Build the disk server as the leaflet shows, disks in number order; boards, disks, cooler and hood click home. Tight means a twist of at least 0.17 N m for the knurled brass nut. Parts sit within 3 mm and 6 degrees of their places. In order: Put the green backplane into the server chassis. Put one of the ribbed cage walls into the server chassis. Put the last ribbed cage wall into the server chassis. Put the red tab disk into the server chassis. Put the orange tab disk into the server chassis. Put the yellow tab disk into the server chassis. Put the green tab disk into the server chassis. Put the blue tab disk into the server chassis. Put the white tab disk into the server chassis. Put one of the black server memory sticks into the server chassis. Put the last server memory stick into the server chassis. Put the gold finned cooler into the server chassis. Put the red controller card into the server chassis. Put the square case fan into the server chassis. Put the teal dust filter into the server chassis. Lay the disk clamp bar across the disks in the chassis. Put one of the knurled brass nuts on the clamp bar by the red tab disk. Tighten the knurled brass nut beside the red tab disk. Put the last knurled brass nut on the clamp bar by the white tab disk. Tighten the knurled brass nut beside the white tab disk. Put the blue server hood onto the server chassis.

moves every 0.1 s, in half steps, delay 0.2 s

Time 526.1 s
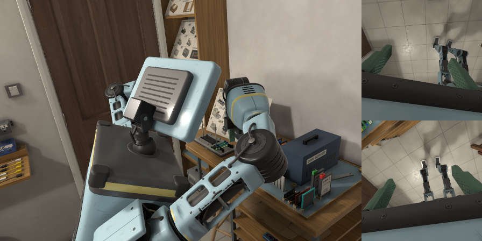C523 R541626458500600500524500403110e539590384 L491641537500600499524499403110e416593555

hold
R500492500 L500494500
R498474501501500498500e504500505 L498478501499500498500e496482501
R496456499e500488506 L498458499501500498500e494462502
R496444499501500498500e491472507 L498444499501500498500e493446498
R498444499499500498500e486468508 L498444499e495444495
R498448501e481466507 L498450501499500498500e494444493
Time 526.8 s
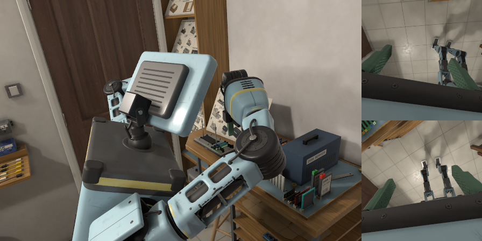C523 R541618458502600501524501403110e539588385 L491634537502600500524499403110e415589555

R498458501e481466505 L500458500e495444495
R500464500e476468504 L502462499500500500500e498440494
R504476501501500502500e474474503 L504472499501500502500e502438491
R507496502499500504500e480490503 L504492501499500504500e509452493
R509510502e493506506 L504506501
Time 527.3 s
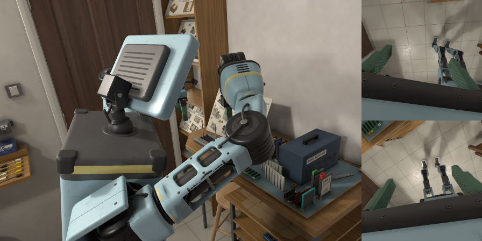C523 R540605458502600501524500403110e532577386 L491620537502600500524499403110e414570553

R505512503499500502500e503510503
L502500501500500500500
L500494500
hold
R499498498
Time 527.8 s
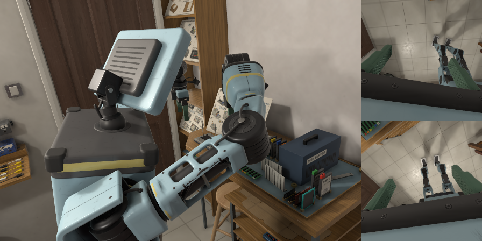C523 R541606459500600500524500403110e532578387 L492621537500600499524499403110e416567552

L500500500 B501503501
B503506503
B505509505
B506512506
B507515507
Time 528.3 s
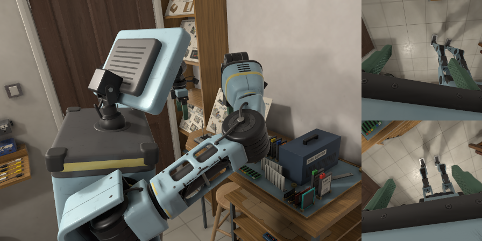C523 R541606460500600500524500403110e532578389 L491621539500600499525499403110e415567554

B509518509
B510521510
B511523511
B512525513
B513528514
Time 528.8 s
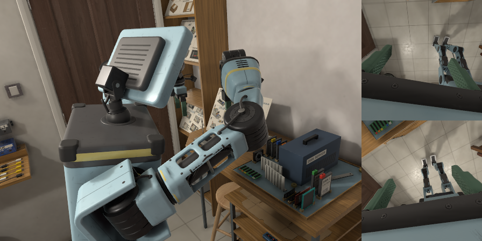C523 R542606476500600500528500404110e535578405 L489621553500600499528499404110e413567565

B514530515
B515532515
B516534516
B517535517
B517536518
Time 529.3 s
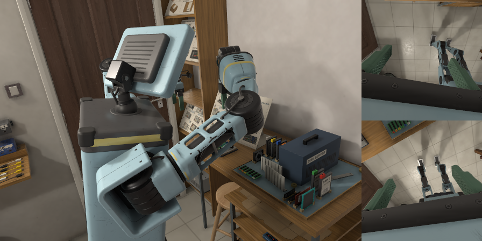C523 R542606500500600500533500406110e539578428 L485621574500600499534499406110e408567581

B518538519
B518539519
B518539519
B519539519
B519539519
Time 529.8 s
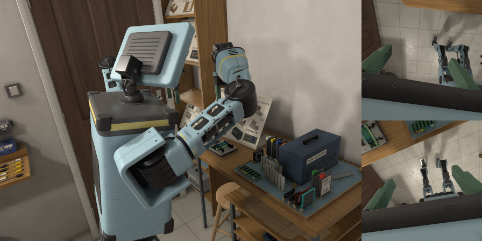C523 R540606527500600500539500408110e542578452 L478621597500600499540499408110e402567597

B518539519
B518539519
B518539519
B518538519
B517536518
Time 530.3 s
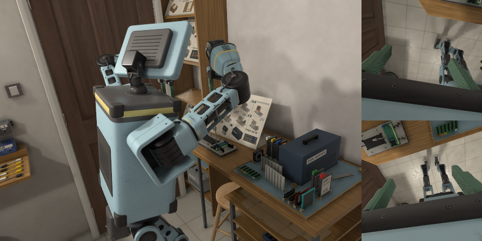C523 R536606561500600500547500411110e544578489 L468621625500600499547499412110e391567621

B517535517
B516533516
B515531516
B514530515
B513528513
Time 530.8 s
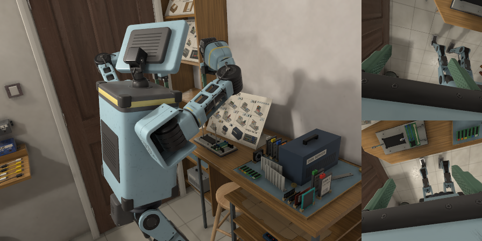C523 R531606585500600500552500414110e543578511 L460621645501600499552499415110e383567635

B512525512
B511523511
B510520510
B508517509
B507514507
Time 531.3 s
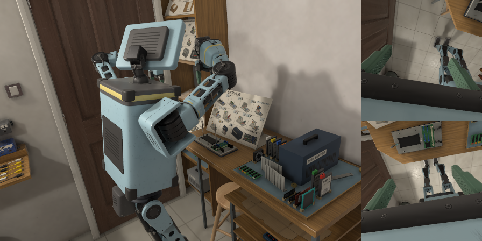C523 R525606606500600500556500417110e541578535 L451621662501600499557499418110e374567650

B506512506
B504509504
B502505503
B501502501
hold
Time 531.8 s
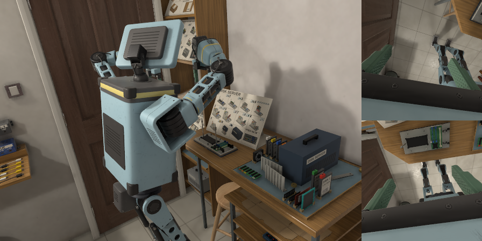C523 R522606614500600500558500418110e540578543 L447621669501600499558499419110e371567654

hold
hold
hold
R510520476500512500500e523494471
R524538452500526500500e542486441
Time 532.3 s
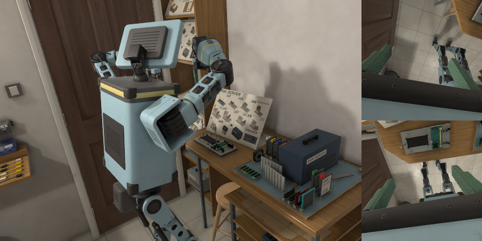C523 R522606614500600500558500418110e540578544 L447621669500600499558499419110e371567655

R532548437500532500500e549490428
R532550435500534500492e547504431
R530552436500536500500
R531550438501536502490
R532552435499534502500
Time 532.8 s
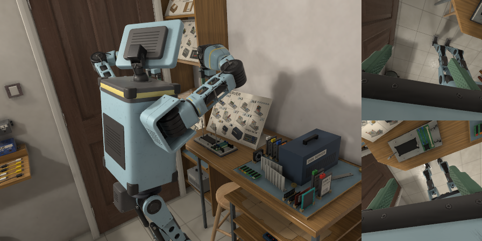C523 R529617600501600500535500406102e550577530 L447621669500600499558499419110e371567655

R532552435498534501490
R530552436500536500500
R531552438500536500490
R532552437500534500500
R532552435498534501490e516520431
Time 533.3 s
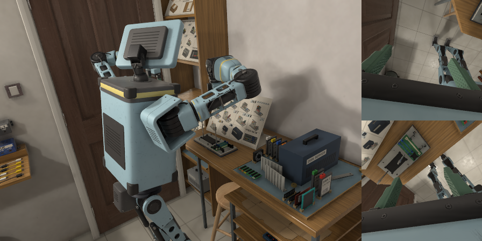C523 R538632582500600501501501400075e560584511 L447621669501600499558499419110e371567655

R532550435498536501500e512518430
R531550438500536500491
R531552438500534500500
R532552435500534500497
R532552435500534500500
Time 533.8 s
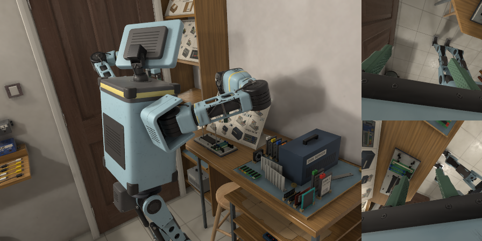C523 R547648563500600500465500406053e565592488 L447621669501600499558499419110e371567655

R531552438500534500500
R531552438498536501500
R532550437498536501500e488520435
R532552435500534500500
R530550436500534500500
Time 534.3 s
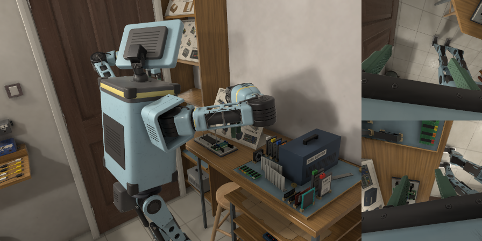C523 R556662546500600500436500423050e563600470 L447621669501600499558499419110e371567655

R529550438500536500500
R528548445500534500500
R522542459500526500500
R515536473499516498500
R508542483499508498500
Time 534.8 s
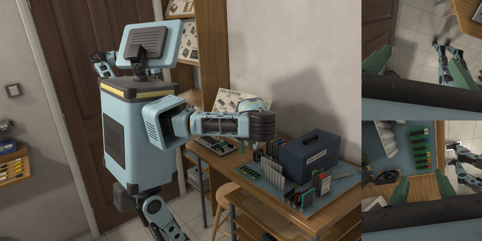C523 R563674531499600500417500444050e559605457 L447621669501600499558499419110e371567655

R506550490
R503552495
R500546500e505510509
R498528501e504502507
hold
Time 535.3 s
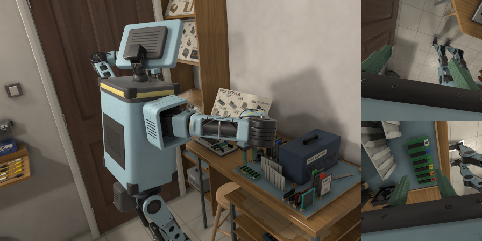C523 R565688528500600500414500449050e558610455 L447621669500600499558499419110e371567655

R500500500
hold
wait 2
R502516501
R502534501
R502542499
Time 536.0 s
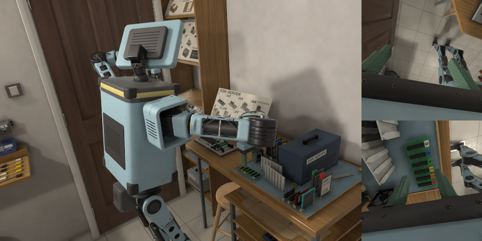C523 R565690528500600500414500449050e559611455 L447621669500600499558499419110e371567655

R504538499
R502528499
R500516500
R500508500
hold
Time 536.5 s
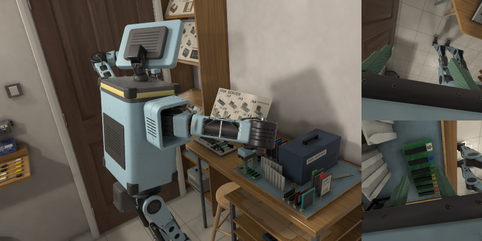C523 R566699528500600500414500449050e559614457 L447621669500600499558499419110e371567655

hold
R498500501501500502460
R498500501501500502460
R500500500500500500460
R502500499499500498490
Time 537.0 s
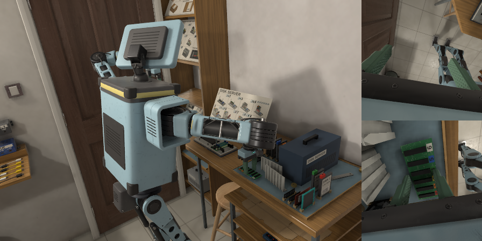C523 R566700528500600500414500449035e559614457 L447621669501600499558499419110e371567655

R500498500500500500490
R500490500500500500490
R502480499
R500468500
R500462500
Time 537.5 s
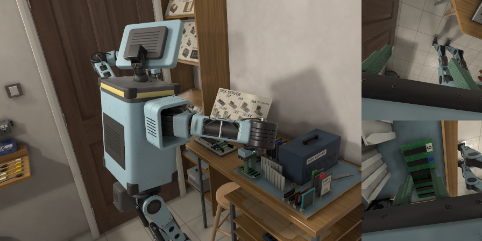C523 R566698528500600500414500449035e559614457 L447621669500600499558499419110e371567655

R500460500
R500464500
R500478500
hold
hold
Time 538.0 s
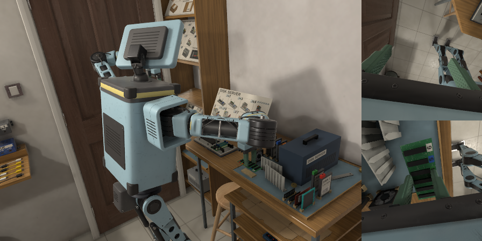C523 R566689528500600500414500449035e558611455 L447621669501600499558499419110e371567655

hold
R500474500
R499446504e499476496
R492436531
R481442559
R475456582
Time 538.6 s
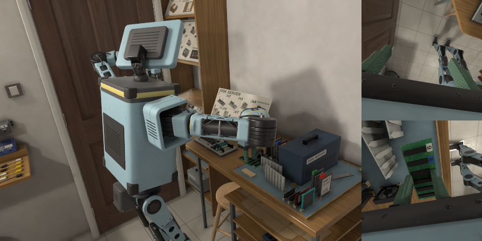C523 R566681529500600500414500449035e559607456 L447621669501600500558499419110e371567655

R472470593
R470476595
R470474593e516482597
R472474593e510480597
R472474595e504484596
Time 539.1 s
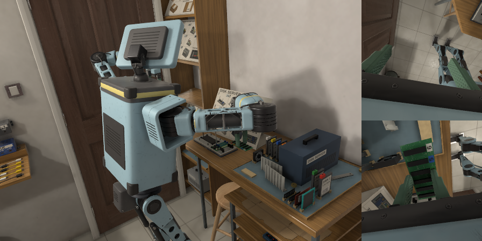C523 R558671552500600500414500449035e566603479 L447621669500600499558499419110e371567655

R470478595e499490596
R470476595e493490595
R470480595e487492595
R470482595e480494595
R470486595e476496594
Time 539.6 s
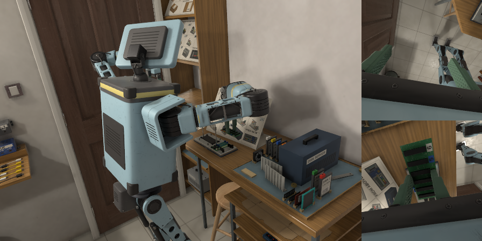C523 R551664576500600500414500449035e565600501 L447621669500600500558499419110e371567655

R469490598e470498593
R469490598e461500592
R471486597e454500589
R471490597e448502589
R470494595501500502500e441506589
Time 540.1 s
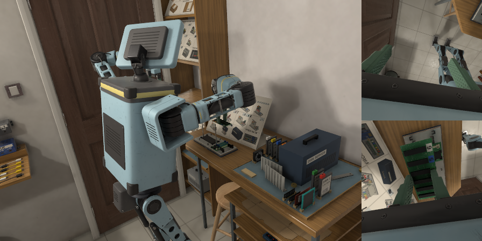C523 R542660605500600500414500449035e554599532 L447621669500600500558499419110e371567655

R473492590e435506582
R475494582
R481504559
R490516538
R497526519
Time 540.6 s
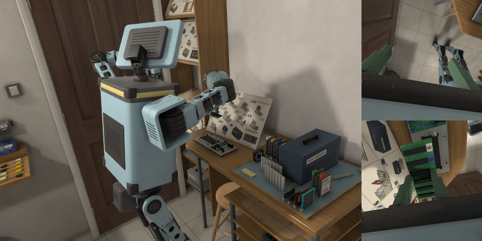C523 R534658629499600500414499449035e537601553 L447621669500600500558499419110e371567655

R498532509
R501520504
hold
hold
hold
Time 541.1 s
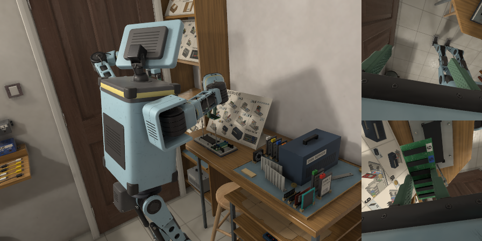C523 R533664633499600500414499449035e534605556 L447621669500600499558499419110e371567655

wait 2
R488502478
R476504457502498499500
R474502449
R475502455500500500500
R482510472
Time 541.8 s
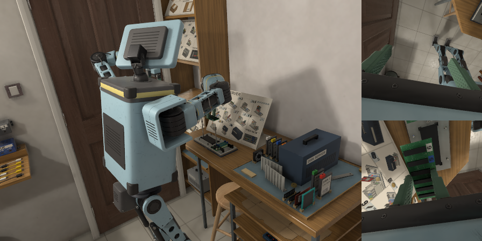C523 R530665627500600501414501448035e541603550 L447621669501600499558499419110e371567655

R490520486
R498530494
R500538500
R500552500
R498564501
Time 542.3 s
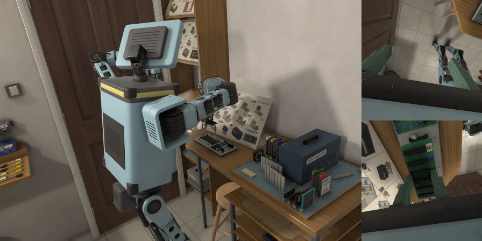C523 R527669622500600501414501449035e544605547 L447621669501600499558499419110e371567655

R500570500
R500572500
R500568500
R498558501
R498534501
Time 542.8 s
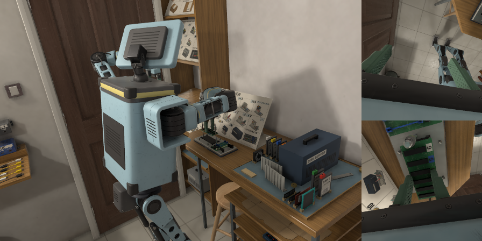C523 R527688622500600501414500448035e542616548 L447621669500600499558499419110e371567655

R501512502
hold
hold
R500506500
R500514500
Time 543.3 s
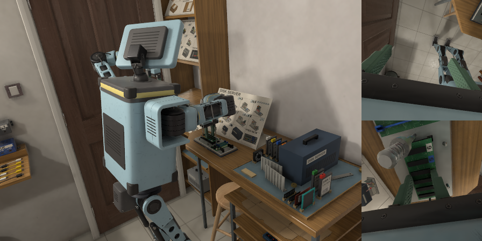C523 R527694622500600501414501448035e541619549 L447621669501600499558499419110e371567655

R500518500
R502516499
R500514500
R500516500
R500520500
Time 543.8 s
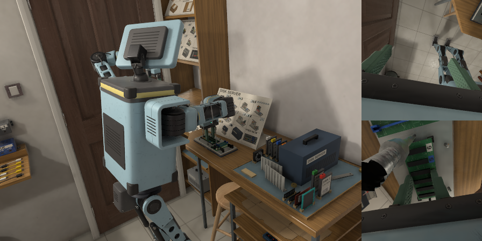C523 R527697622500600501414500448035e540621549 L447621669501600499558499419110e371567655

R500526500
hold
hold
R502512499
R502504499
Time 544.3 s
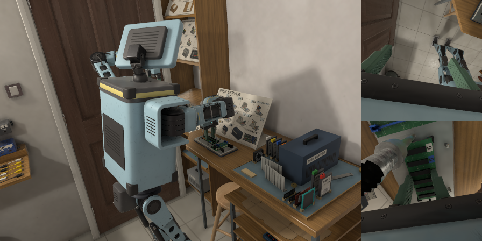C523 R527698622500600501414501448035e540621549 L447621668500600499558499419110e371567655

R502498499
R502496499
hold
hold
hold
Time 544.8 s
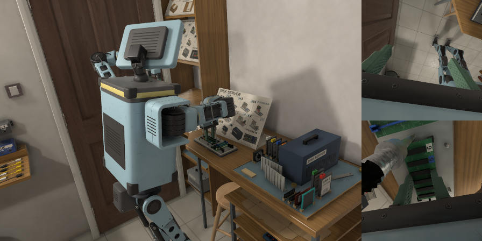C523 R527698622500600501414501448035e541621549 L447621669501600499558499419110e371567655

hold
hold
R502498499500500500510
R502500499500500500509
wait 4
R498496501
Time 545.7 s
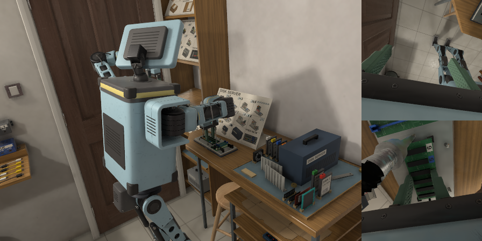C523 R527698622500600501414501448035e540621549 L447621669501600499558499419110e371567655

R498472501
R500446500
R503420497
R502404493
R505398486498500499500
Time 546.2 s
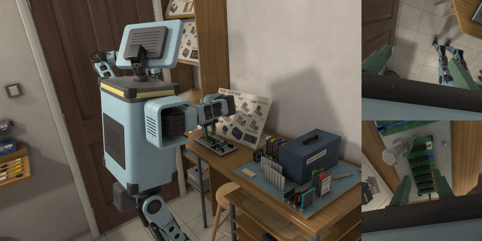C523 R527690622500600501414501448044e543615548 L447621669501600499558499419110e371567655

R510402476498500499495
R521422457500502500500
R534444437501504502485
R542472420498504501500e548472425
R545492409498504501500
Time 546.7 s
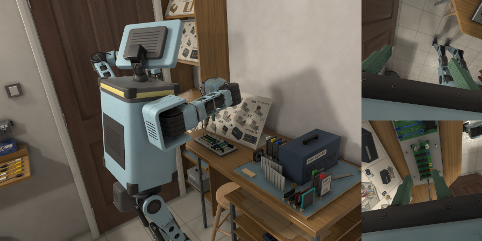C523 R530665614501600501414501449032e551601538 L447621669501600499558499419110e371567655

R547500406
R547502406498502501500
R547504406498504501500
R547504406
R547504406500504500500
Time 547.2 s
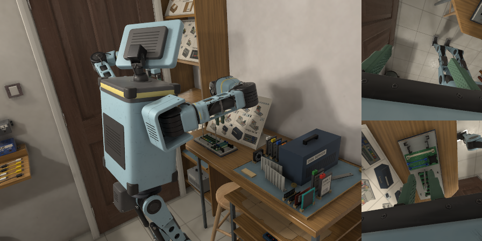C523 R543663590501600501412501452024e563599513 L447621669501600499558499419110e371567655

R547506406500504500500e512498401
R547506406498504501500e505498403
R547504406498504501500e498502403
R547504406498504501500e492504403
R547506406498504501500
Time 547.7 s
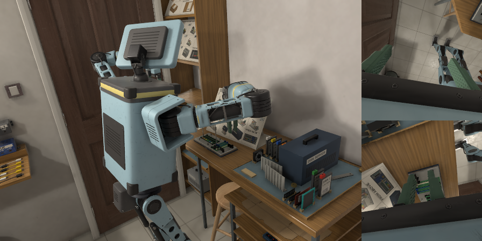C523 R556664564501600501411501455024e566599485 L447621669501600499558499419110e371567655

R547504408
R545506407500504500500
R547504406
R547504406498504501500
R547504408498504501500
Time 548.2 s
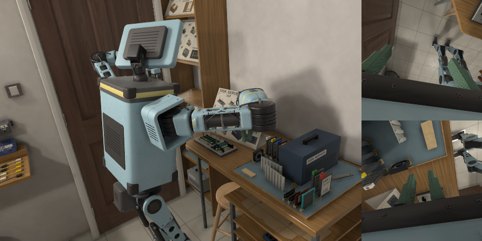C523 R569665538500600501409501459024e560602459 L447621669501600499558499419110e371567655

R547504408
R547504408499504498500
R546504411
R537512423498504501500
R528522443
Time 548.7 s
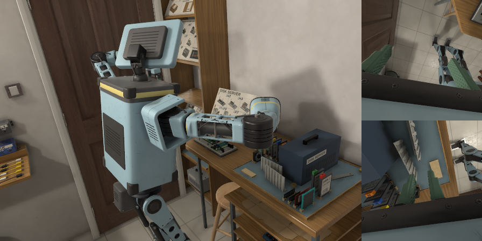C523 R582666512500600500408501462024e550605441 L447621669501600499558499419110e371567655

R516534469
R507538488
R503526495
hold
hold
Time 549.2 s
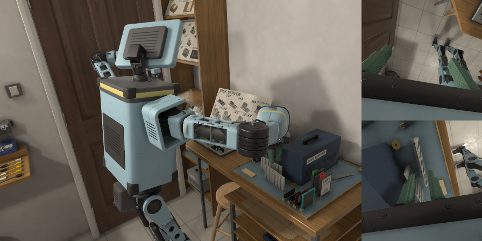C523 R587674501500600499407499463024e547607437 L447621669500600499558499419110e371567655

hold
R499528502502502499500
R499554502e506502507
R500562500
R500554500
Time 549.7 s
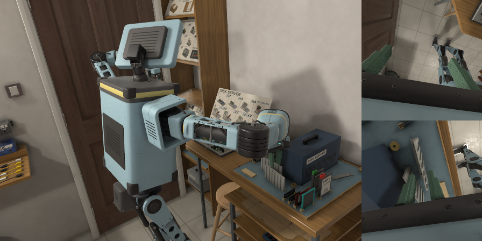C523 R587678501500600500407500464024e547608437 L447621669501600499558499419110e371567655

R498544501
R500530500
R500514500
hold
hold
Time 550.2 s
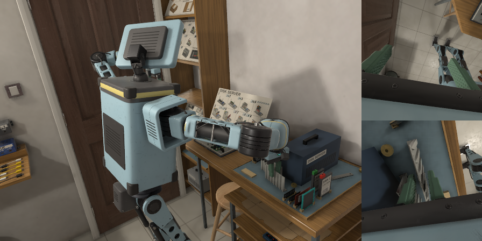C523 R587690501500600500407500464024e549609440 L447621669501600499558499419110e371567655

R500500500500500500476
hold
hold
hold
R500498500
R500484500
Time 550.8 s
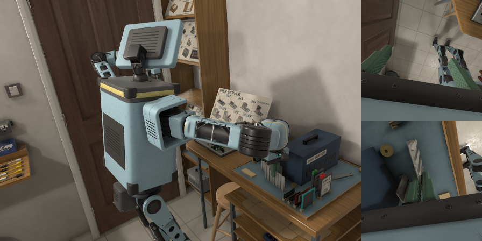C523 R587690501500600500407500464005e549610440 L447621669500600499558499419110e371567655

R500470500
R500456500
R500450500
R499468498
R500490500
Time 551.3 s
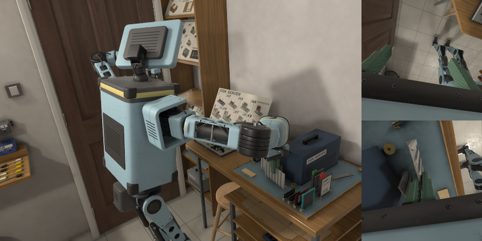C523 R587684502500600500407500464005e548609438 L447621669500600499558499419110e371567655

hold
hold
R500470500499500498500
R499442502
R496428522
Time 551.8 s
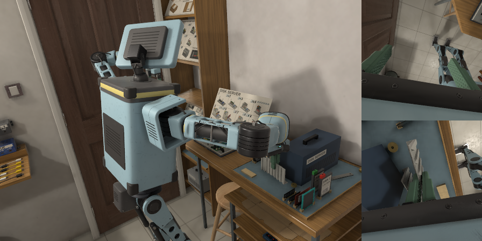C523 R587680502500600500407500464005e548608438 L447621669500600499558499419110e371567655

R492432546500498500500
R487460574
R485492595499496502500e545482566
R481506603e549482580
R479506605500496500500
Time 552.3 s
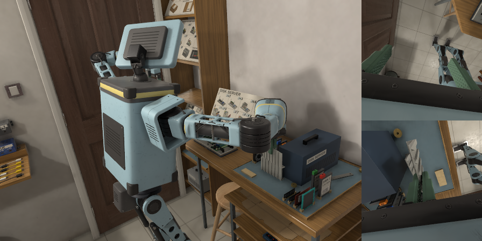C523 R585665514501600500407501462005e554604446 L447621669500600499558499419110e371567655

R474508603502496499500
R472504603502496499500
R470506602500496500500
R470508602500496500500e521494592
R467508600
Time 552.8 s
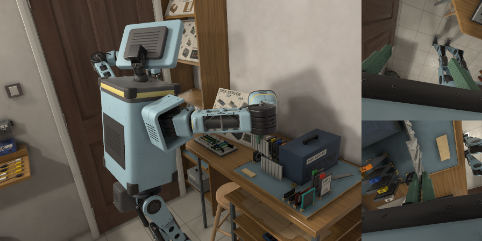C523 R578666542500600500409500459005e564602470 L447621669500600500558499419110e371567655

R465506599502496499500
R460510596
R458510595500496500500
R456510595500496500500
R452510596502496499500e487502595
